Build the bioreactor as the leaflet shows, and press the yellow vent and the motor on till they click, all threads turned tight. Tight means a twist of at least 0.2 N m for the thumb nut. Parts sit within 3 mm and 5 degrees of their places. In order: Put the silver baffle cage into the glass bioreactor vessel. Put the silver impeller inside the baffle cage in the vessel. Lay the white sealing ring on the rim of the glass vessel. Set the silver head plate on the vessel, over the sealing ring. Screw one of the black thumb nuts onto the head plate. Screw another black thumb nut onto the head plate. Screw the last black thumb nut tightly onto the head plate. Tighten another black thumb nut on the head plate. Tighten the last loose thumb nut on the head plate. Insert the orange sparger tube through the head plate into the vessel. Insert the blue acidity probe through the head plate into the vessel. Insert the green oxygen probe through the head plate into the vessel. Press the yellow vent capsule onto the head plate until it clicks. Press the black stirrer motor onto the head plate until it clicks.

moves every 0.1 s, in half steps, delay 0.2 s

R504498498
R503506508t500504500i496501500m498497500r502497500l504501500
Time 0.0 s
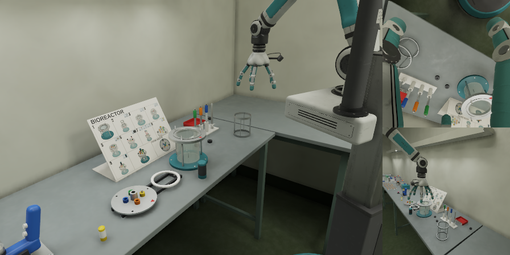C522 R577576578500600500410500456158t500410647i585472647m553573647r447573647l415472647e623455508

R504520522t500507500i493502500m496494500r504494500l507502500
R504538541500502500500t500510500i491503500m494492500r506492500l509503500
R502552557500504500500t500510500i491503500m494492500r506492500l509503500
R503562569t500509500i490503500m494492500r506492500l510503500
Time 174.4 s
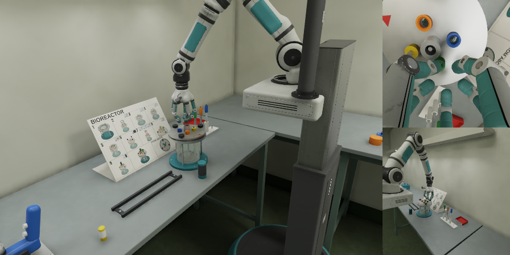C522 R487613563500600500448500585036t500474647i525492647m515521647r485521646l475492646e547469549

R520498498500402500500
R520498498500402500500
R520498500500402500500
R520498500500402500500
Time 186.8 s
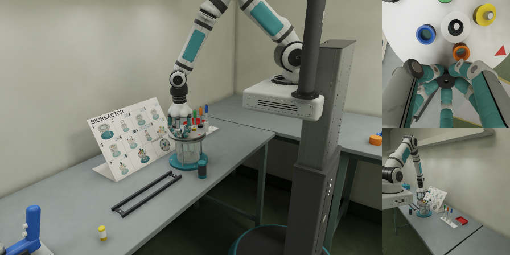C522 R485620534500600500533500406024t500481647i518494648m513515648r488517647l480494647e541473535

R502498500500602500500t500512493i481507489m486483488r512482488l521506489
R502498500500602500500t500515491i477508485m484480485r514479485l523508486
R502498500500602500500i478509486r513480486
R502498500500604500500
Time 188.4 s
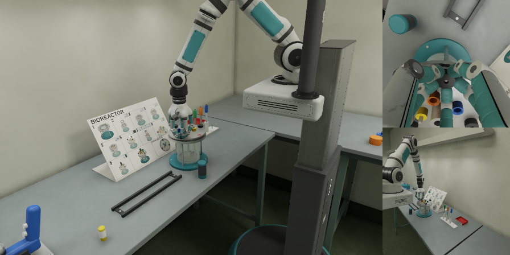C522 R485621534500600500462500593021t500482646i517493646m512514646r489516646l483494646e541473535

R504498502500574500500
R504498502500566500500
R504498502500560500500
R504498502500554500500i480513486m482484486r509478486l522505487
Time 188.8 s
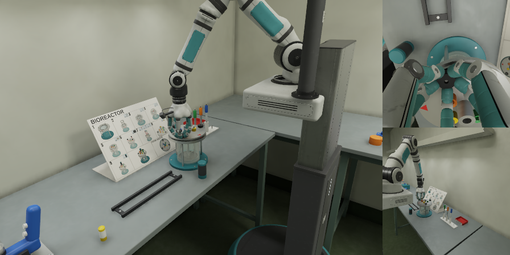C522 R485621534501600500521500598021t500482646i517493646m513513646r491517646l482496646e541473535

R504496502500548500500m481486486r508477486l523502487
R504496502500536500500i483517487m480488487r506476486l524499487
R504496502500520500500i484518487m479489487l525496487
Ri485519487m478491487r504475486l525494486
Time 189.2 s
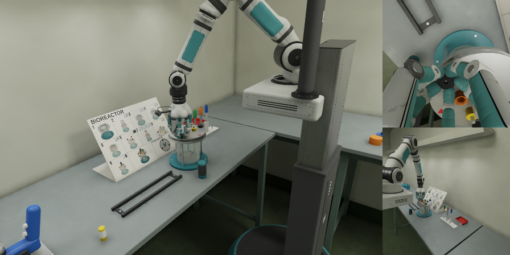C522 R484621534501600500555500583020t500482646i514490645m515509646r493518646l481501646e541473535

Ri485520487m477492487l526492486
Ri485521487m476492487r503474486l526491486
Rt500509496i489510493m488492493r505486493l516499493
Rt500502499i498502499m497499499r500497499l503500499
Rt500499500i500499500m500501500r500501500l499500500
Ri501500500m500501500r499500500
Rt500500499m500501499r499500499
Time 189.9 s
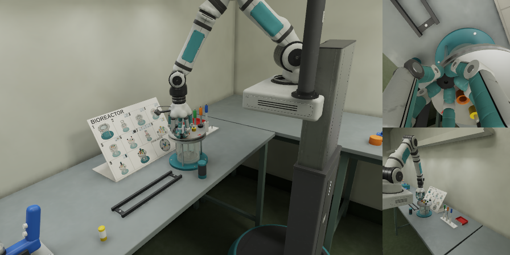C522 R484621534501600500559500581021t500482646i514490646m516509646r493518646l481501646e541473535

Rt500500499i501501499m500501499l500499499
R504498500t500497499i504500499m502504499r497503499l497498499
Rt500496499i505500499m502504500r497503500l496497499
R504498500l497498500
Rt500499501i503501501m499504501r498500501l498497501
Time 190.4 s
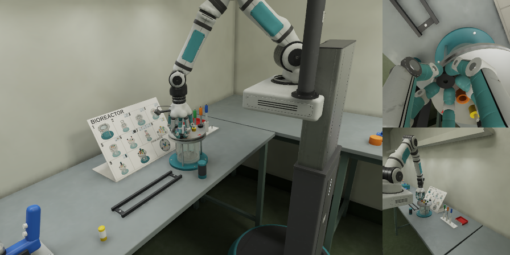C522 R485620534501600500560500580029t500477645i518489645m518512645r491521646l477500646e541473535

Ri503502501m497505501r497499501l500496501
Rt500500501i503503501m497505501r497499501l501495501
Rr497499500
Ri501502501m499502501
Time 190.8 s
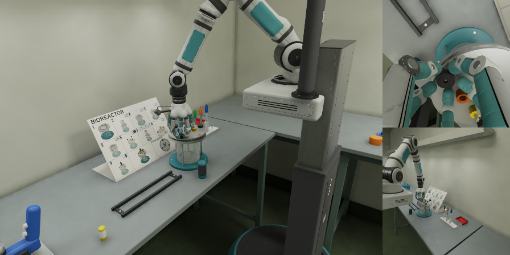C522 R485620534501600500560500580032t500476646i522490646m516517646r488521647l476496646e541473535

Rl500499500
R504490502t500498500i502500500m500502500r499501500l499499500
R504466504
R508450521500498502500l499499500
R514454556500494502500
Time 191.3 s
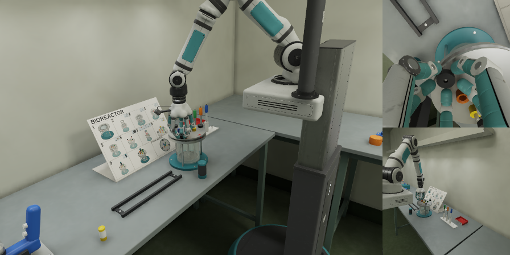C522 R485620534501600500560500580034t500475646i523492647m515520647r486520646l476493647e541472535

R521468589500492500500
R525484609500492500500
R526496619500492500500
R528500621500492500500
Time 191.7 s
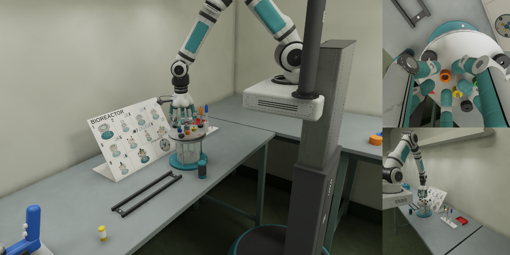C522 R487611545500600500557500582036t500474646i525492646m515521646r485521647l475492647e548467540

R528498621502490500500
R530498622502490500500
R528500621502490500500
R528500621502490500500
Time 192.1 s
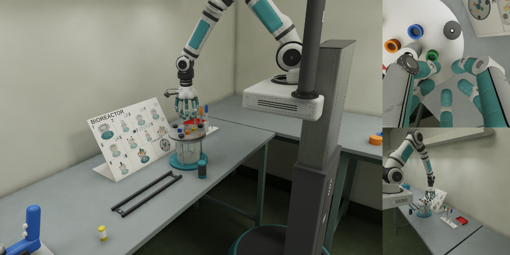C522 R492611571500600499551501586036t500474646i525492646m515521646r485521647l475492647e551467552

R528498619502492500500
R526498615502492500500
R523498605502492500500
R521498591502492500500
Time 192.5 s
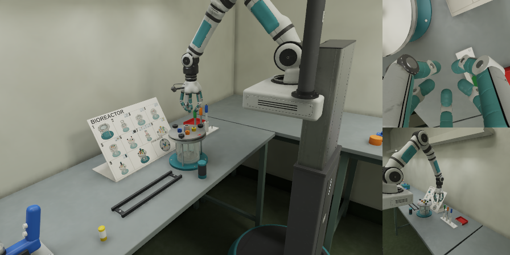C522 R499611601499600499545501590036t500474646i525492646m515521646r485521647l475492647e554470567

R519498574502494500500
R516498556500496500500
R510498539
R506498519
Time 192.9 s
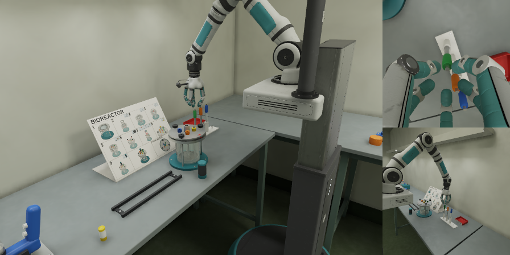C522 R502611618499600500540501592036t500474646i525492646m515521646r485521647l475492647e555473574

hold
R502498498
hold
hold
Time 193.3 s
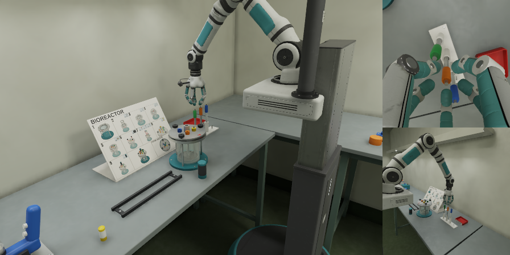C522 R503611623499600499539501592036t500474646i525492646m515521646r485521647l475492647e556474576

R519508510502498500500t500501500r500499500l502500500
R532518519i499501499m499499499r501498499l503501499
R534522520500500500500t500506497i491503496m494493496r505492496l510503495
R525524513t500501500i498501500m499499500r501499500l501500500
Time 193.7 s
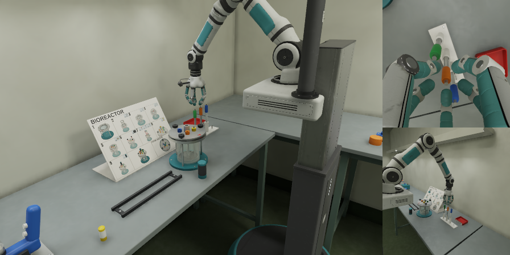C522 R506612624500600500538500592035t500474646i525492646m515521646r485521647l476492647e556474578

R514526505t500504498i495502498m497495498r504495497l506502497
R506526501t500509496i489503494m493491494r507490494l512504494
R504526500t500499501i501500501m501501501r499501501l499500501
R502522500t500502500i496501499m498497499r502497499l503501499
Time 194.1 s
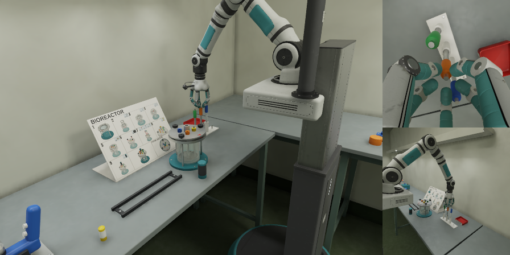C522 R510617627500600500539500592027t500477645i521493645m513517645r488517645l481494645e556476580

R502514500t500494503i509497505m506508505r494508505l489497505
Rt500496502
Ri506498503m504505503
Rm501502501l497499501
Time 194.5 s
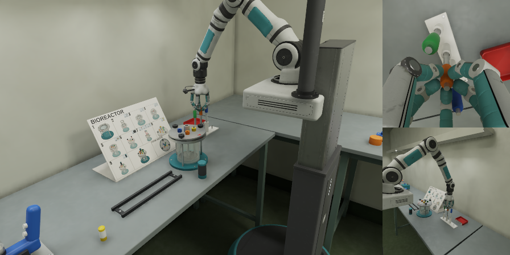C522 R510622627500600500539500592021t500480645i517494644m511515644r490514644l484495644e554479582

Rt500501500i499500500m499499500r501499500l501500500
Rt500505500i495502500m497496500r503496500l505501500
hold
Rt500505500i495502500m497496500r503496500l505501500
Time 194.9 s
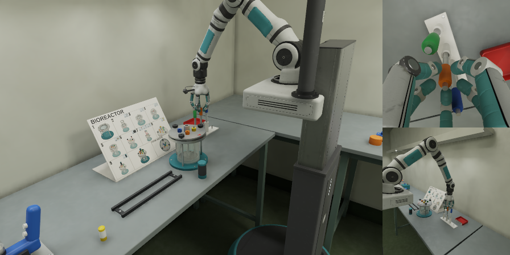C522 R510622627500600500539500592032t500476647i523492647m514519647r486519647l477493646e554479582

Rt500505500i495502500m497496500r503496500l505502500
Rt500505500i495502500m497496500r503496500l505502500
Rt500505500i495502500m497496500r503496500l505502500
Rt500501500m500499500r501499500l505502500
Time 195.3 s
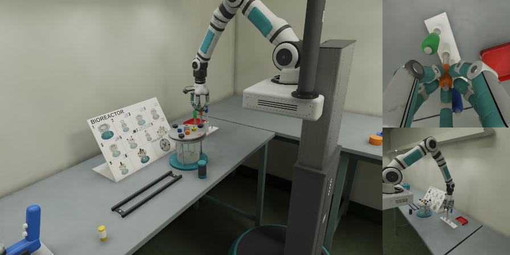C522 R510622627500600500539500592020t500483647i517495647m511515647r489515647l483494647e554479582

Rt500504497i493502496m496494496r504494496l507502496
Rt500509494i486504491m491488491r509488491l513504491
R502496500t500513492i481506487m488484487r512484487l518506487
R502480500i482506488m489485489r511485489
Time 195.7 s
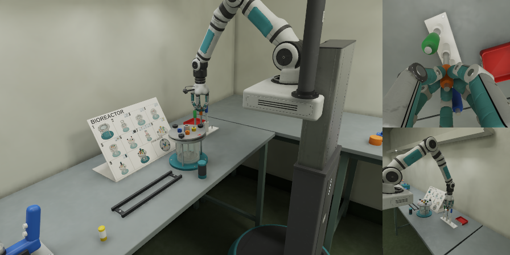C522 R510622627500600500539500592016t500485647i515495648m510513647r491513647l486495648e554479582

R502462498l517506489
R502448498i483506489
R504438498500500498500
R502432500
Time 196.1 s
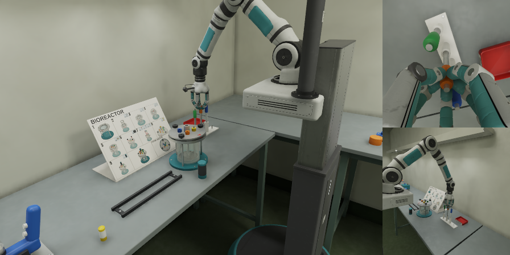C522 R510617627500600500539500592013t500486646i514495646m509512646r491512646l487495646e557475580

R500426498
R499412490
R498398480
R499390474
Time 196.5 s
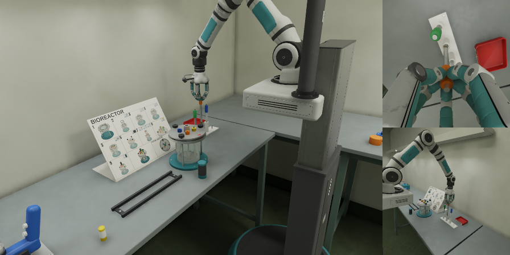C522 R509604627500600501539499592013t500486646i514495646m509512646r491512646l487495646e561470575

R497394468500502500500
R492416445500504500500
R484444420
R480470401498504500500
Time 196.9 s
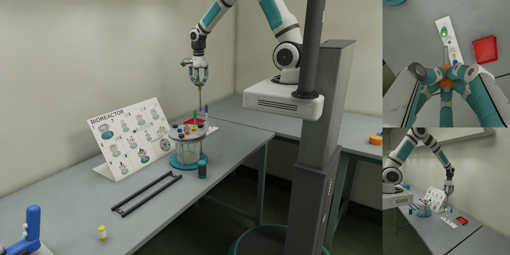C522 R509582621500600501539499592013t500486646i514495646m509512646r491512646l487495646e570460564

R479486393498506500500
R479492391
R481494391500504500500
R481494391498506500500i483507489m491485490r510485490l516507490
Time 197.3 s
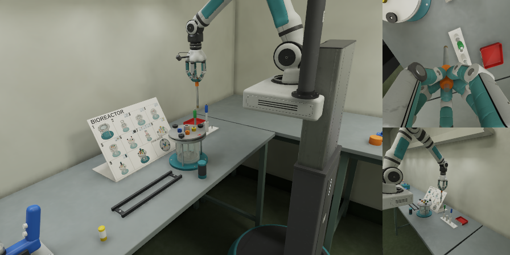C522 R504574601500600501542499591013t500486646i514495646m509512646r491512646l487495646e575455553

R479492391498506500500
R479492391
R481492391498504502500
R483492392498506502500
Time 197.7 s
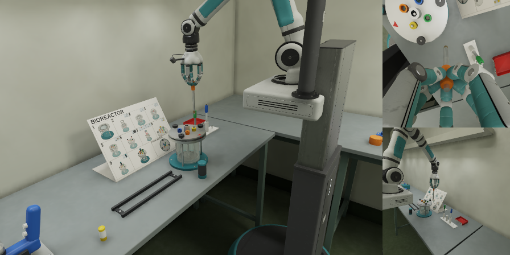C522 R499573577501600501546499589013t500486646i514496646m509512646r491512646l486495646e577454545

R480492397
R483498412498504500500
R487506428498504500500
R494518457
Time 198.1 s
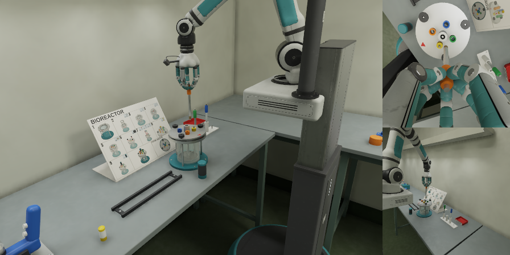C522 R494571554501600501548499588013t500486646i514496646m509512646r491512646l486495646e578453539

R500526484
R502520498
hold
hold
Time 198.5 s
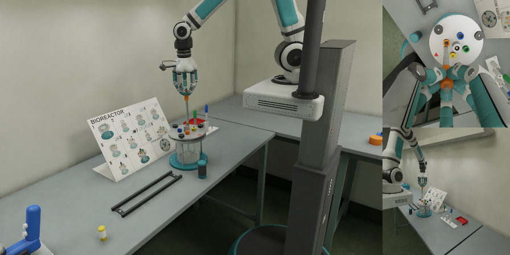C522 R492576543501600500550499587013t500486646i514496646m509512646r491512646l486495646e574454537

hold
Rt500511494r510484489l516507489
R502498500
R500502500502500502500
R498508500
R500522500
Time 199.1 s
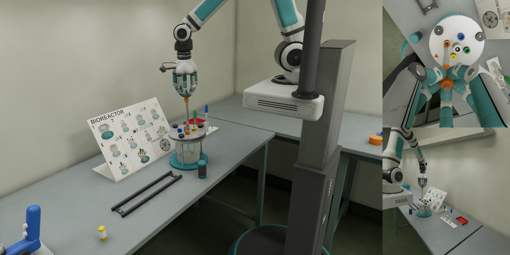C522 R492576543501600500550499587013t500486646i514496646m509512646r491512646l486495646e574454537

R502538502
R504552502
R504558500
R504560500
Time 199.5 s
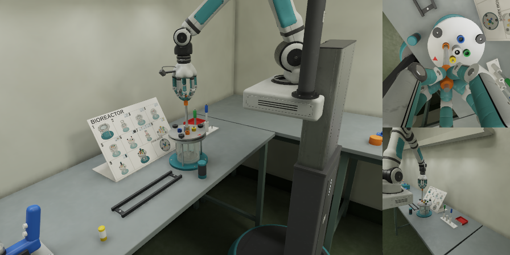C522 R491583543500600501550499587013t500486646i514496646m509512646r491512646l486495646e569456538

R504562500
R504562500
R504560500
R502552500i483508488
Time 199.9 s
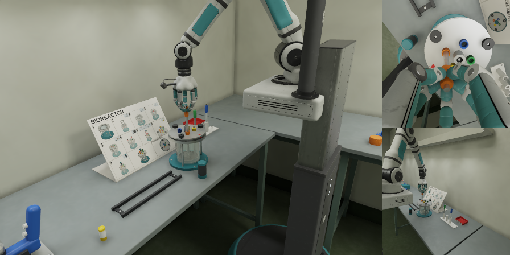C522 R491595543500600501550499587013t500486646i514496646m509512646r491512646l486495646e562459538

R502544500
R504532500
R504522500
R504516500
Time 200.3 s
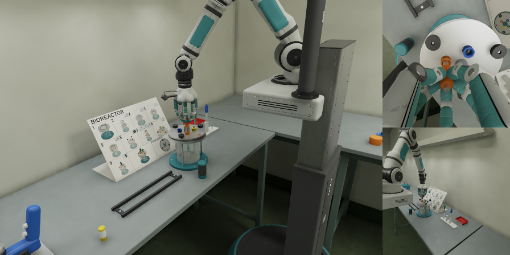C522 R491607543500600501550499587013t500486646i514496646m509512646r491512646l486495646e553464539

R502512500
R502506500
hold
hold
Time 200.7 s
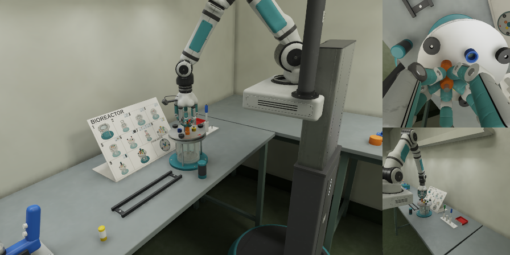C522 R491612543500600501550499587013t500486646i514496646m509512646r491512646l486495646e550466539

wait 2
Rt500505497i491504495m495492495r505491495l508504495
Rt500499500i499500500m500499500r500499500l501500500
R504494500i501500500m500501500r500501500l499500500
R504490500m500501500r500501500
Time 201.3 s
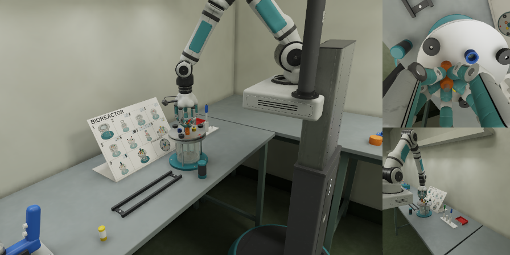C522 R491612543500600501550499587014t500486646i514496646m509513646r491512647l486495646e550466539

R504476500t500500499i500500499m500500499r500501499l500500499
R504460504t500499499i501500499m501500499r499501499l499500499
R507450525500502500500t500495499i505499499m503503499r497504499l495499499
R513448550500504500500t500491501i509497500m506508500r495507500l490497500
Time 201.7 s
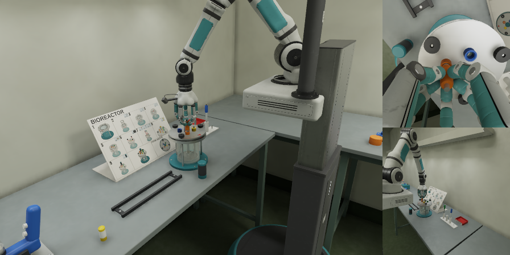C522 R491609543500600501550499587018t500484646i516495647m510514647r490514647l484495646e552465539

R520470580500506500500t500492501m505507500l492497500
R525498605500506500500m503504501l495498501
R528512615500506500500t500498500
R528514617500508500500
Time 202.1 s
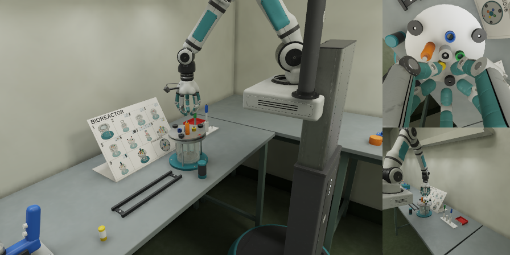C522 R494601556500600501552500585033t500476646i523493646m515520646r486520646l477492646e559460542

R528514617502508500500
R528512615502506500500
R528512615502506500500
R528512617500508500500
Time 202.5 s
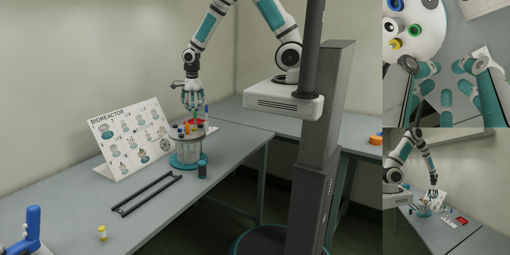C522 R500605585500600500557500582035t500475646i525492647m515521647r485521647l475492647e559463556

R526512617500508500500
R526512615502508500500
R527512611502506498500
R526512603502506498500
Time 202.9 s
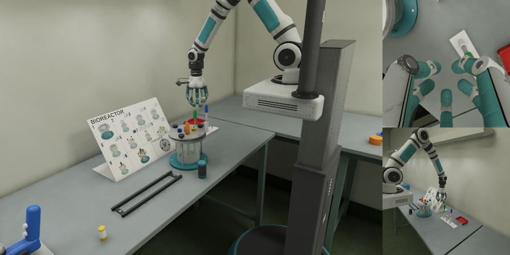C522 R505607607500600500561501579035t500475646i525492647m515521647r485521647l475492647e559467566

R521510589502506500500
R519506574
R514504558500504500500
R512504541
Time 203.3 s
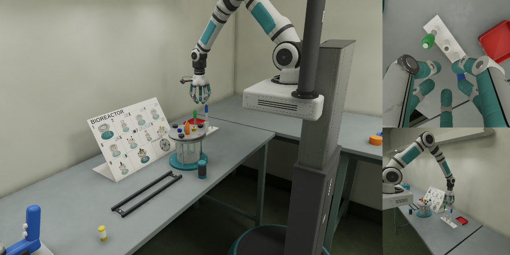C522 R510610628500600500565500576035t500475646i525492647m515521647r485521647l475492647e559472577

R508502521
R503498506
hold
hold
